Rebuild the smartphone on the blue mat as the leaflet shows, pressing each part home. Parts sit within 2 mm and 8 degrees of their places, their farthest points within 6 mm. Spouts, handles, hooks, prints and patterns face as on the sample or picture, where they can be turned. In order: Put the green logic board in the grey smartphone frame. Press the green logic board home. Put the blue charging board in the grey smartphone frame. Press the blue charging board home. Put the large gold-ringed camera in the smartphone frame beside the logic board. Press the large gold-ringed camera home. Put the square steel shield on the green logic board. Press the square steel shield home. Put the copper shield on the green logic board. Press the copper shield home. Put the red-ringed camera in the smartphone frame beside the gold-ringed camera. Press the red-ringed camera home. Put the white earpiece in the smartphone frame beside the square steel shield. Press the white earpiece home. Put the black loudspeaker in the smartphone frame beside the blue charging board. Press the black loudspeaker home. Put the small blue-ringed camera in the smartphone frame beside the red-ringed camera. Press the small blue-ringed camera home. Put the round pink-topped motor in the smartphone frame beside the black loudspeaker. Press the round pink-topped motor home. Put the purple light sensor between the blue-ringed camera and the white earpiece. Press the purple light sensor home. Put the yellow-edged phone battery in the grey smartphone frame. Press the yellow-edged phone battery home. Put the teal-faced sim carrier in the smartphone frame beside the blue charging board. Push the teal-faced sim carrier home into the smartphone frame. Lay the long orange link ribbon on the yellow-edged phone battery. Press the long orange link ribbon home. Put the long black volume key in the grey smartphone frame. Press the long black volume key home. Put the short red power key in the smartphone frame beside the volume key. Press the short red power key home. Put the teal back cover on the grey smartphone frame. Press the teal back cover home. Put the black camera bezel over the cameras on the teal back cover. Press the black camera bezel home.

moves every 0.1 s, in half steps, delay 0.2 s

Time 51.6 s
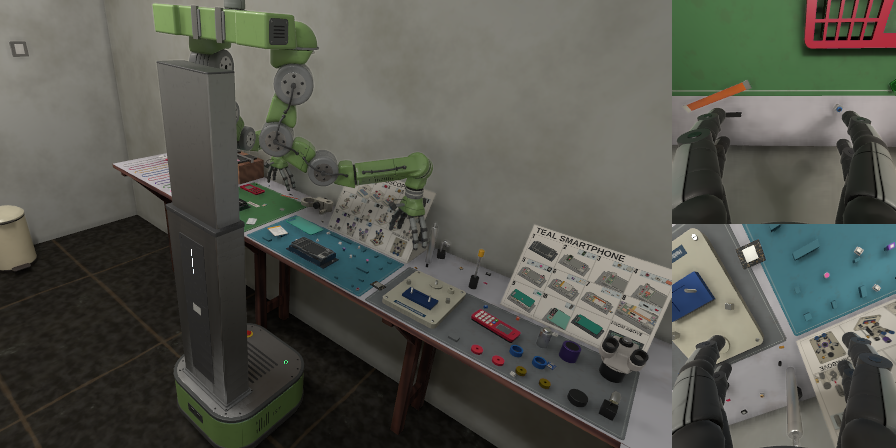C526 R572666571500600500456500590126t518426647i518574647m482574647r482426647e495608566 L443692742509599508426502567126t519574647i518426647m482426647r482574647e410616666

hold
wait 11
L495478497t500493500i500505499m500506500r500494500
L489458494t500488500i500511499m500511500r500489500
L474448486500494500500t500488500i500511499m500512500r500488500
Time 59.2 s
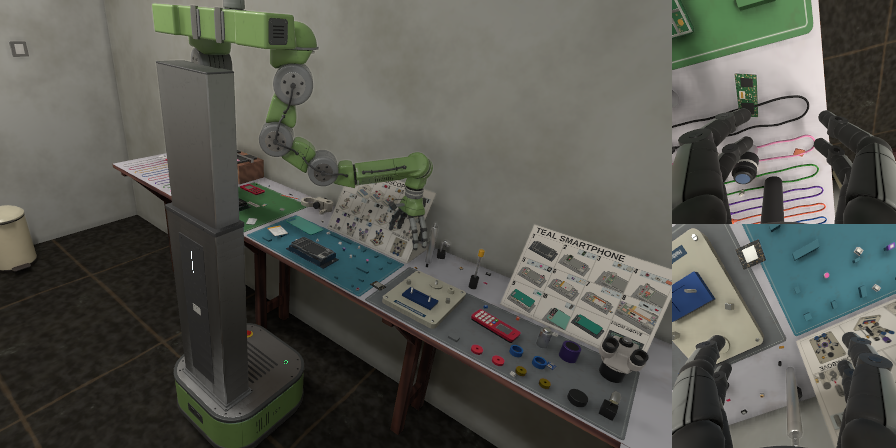C526 R572666571500600500456500590126t518426647i518574647m482574647r482426647e495608567 L333691713491600502418494443075t519546647i518455647m482455647r482545647e381622649

hold
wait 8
Rt500503500i500497500m500497500r500503500 L501484498t500498500i500502499m500502499r500498499
Rt500508500i500492500m500492500r500508500 L505470498t500493493i500507492m500508491r500492491
Rt500512500i500488500m500488500r500512500 L514470499499500497500t500489488i500512486m500512486r500488486
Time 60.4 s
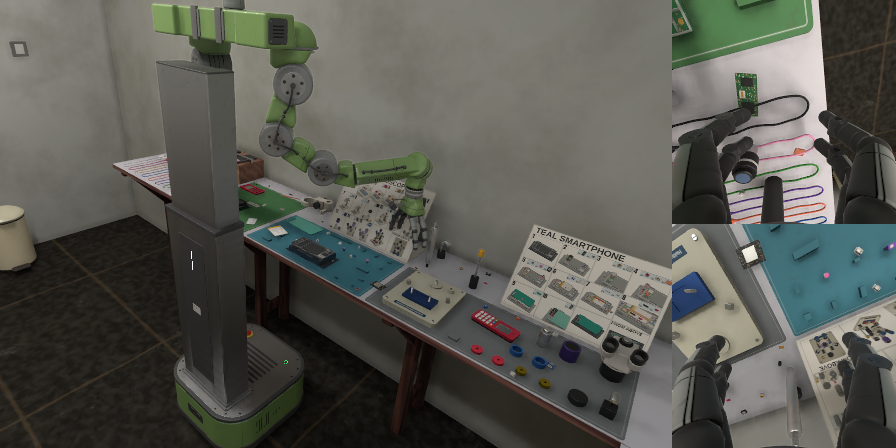C526 R572666571500600500456500590126t518426647i518574647m482574647r482426647e495608567 L333691713492600502418494443076t519546647i518455647m482455647r482545647e381622649

Rt500511500i500489500m500489500r500511500 L526482498t500488485i500511486m500512486r500489486
Rt500508500i500489500m500489500r500511500 L534498500498502495500t500490489i500510490m500510491r500490491
Rt500506500i500496500m500496500r500504500 L540514501498504492500t500493495i500510496m500510496r500490496
Rt500505500i500496500m500496500r500504500 L540528501498504490500t500496498i500508498
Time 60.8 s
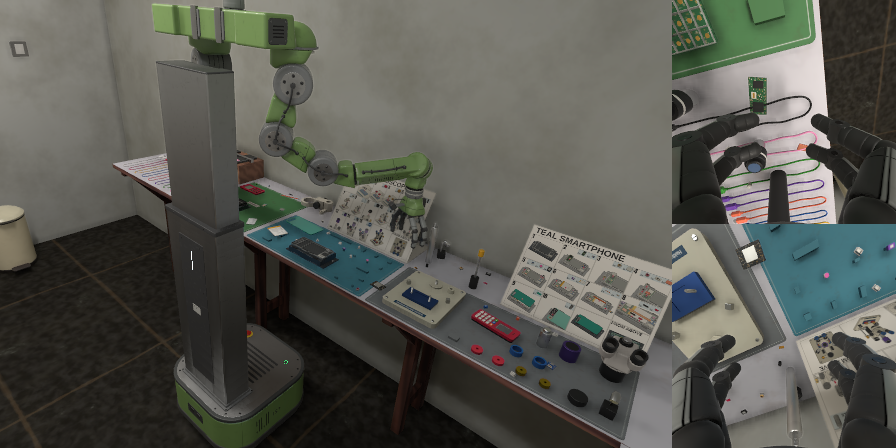C526 R572666571500600500456500590106t518439647i518561647m482561647r482439647e495608567 L337686713493600501418495443050t519533634i518468633m482468633r482532633e383621648

Rt500499500 L538534502498504490500t500497499i500504499
Rt500500501i500490501m500490501r500510501 L525534500t500495500i500503500
Rt500500499i500498500m500498500r500502500 L518532500500502496500t500503502i500504499m500503499r500496499
Rt500502500i500498500m500498500r500502500 L508524498t500498499i500507498m500507498r500493498
